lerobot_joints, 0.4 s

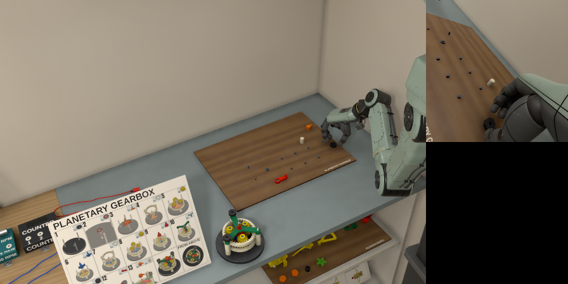R joints 23 20 86 33 -83 -55, 653 -104 46, 5 3 -100, 82 57 5, 31, tips 20 31 149, 30 81 150, 8 81 150, -13 49 79. Torso joints 668. Base. Camera -620 694 1271, 75 -18 -64, -30 -95 -8
{"j1.pos": 22.6, "j2.pos": 19.8, "j3.pos": 86.0, "j4.pos": 33.1, "j5.pos": -82.8, "j6.pos": -55.0, "grip.pos": 27, "thumb_x.pos": 19.8, "thumb_y.pos": 31.0, "thumb_z.pos": 148.7, "index_x.pos": 30.3, "index_y.pos": 81.2, "index_z.pos": 150.0, "middle_x.pos": 7.7, "middle_y.pos": 81.5, "middle_z.pos": 149.7, "ring_x.pos": -13.4, "ring_y.pos": 48.6, "ring_z.pos": 79.4, "t1.pos": 667.6, "forward.pos": 0.0, "left.pos": 0.0, "turn_left.pos": 0.0}

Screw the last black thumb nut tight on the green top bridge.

{"j1.pos": 22.5, "j2.pos": 19.3, "j3.pos": 83.6, "j4.pos": 33.2, "j5.pos": -80.1, "j6.pos": -56.5, "grip.pos": 27, "thumb_x.pos": 19.9, "thumb_y.pos": 30.7, "thumb_z.pos": 148.8, "index_x.pos": 30.3, "index_y.pos": 81.1, "index_z.pos": 150.0, "middle_x.pos": 7.7, "middle_y.pos": 81.7, "middle_z.pos": 149.8, "ring_x.pos": -13.4, "ring_y.pos": 48.6, "ring_z.pos": 79.5, "t1.pos": 667.6, "forward.pos": -0.1, "left.pos": 0.0, "turn_left.pos": 0.0}
